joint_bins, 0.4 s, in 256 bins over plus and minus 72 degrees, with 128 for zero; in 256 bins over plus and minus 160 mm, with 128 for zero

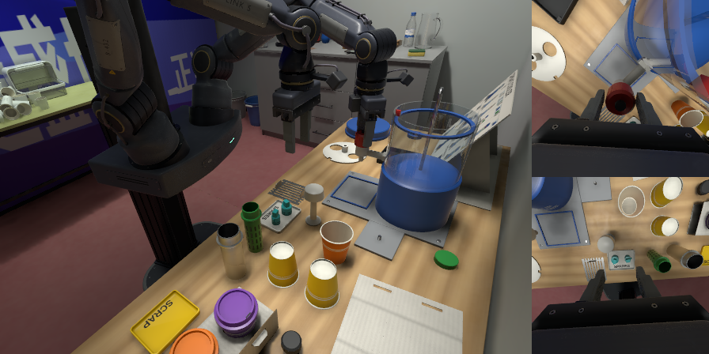R joints 2 30 23 97 -34 66 51, 465 -141 253, 0 0 -100, -26 -97 0, 50. L joints -6 60 25 63 -42 73 -120, 590 48 189, 0 0 -100, 39 -92 0, 51. Torso joints 500. Base. Camera 632 -691 543, -35 76 -55, 93 37 -7

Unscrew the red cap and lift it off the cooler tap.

128 128 128 128 128 128 128 117 128 128 128 128 128 128 126 79 128 128 128 128
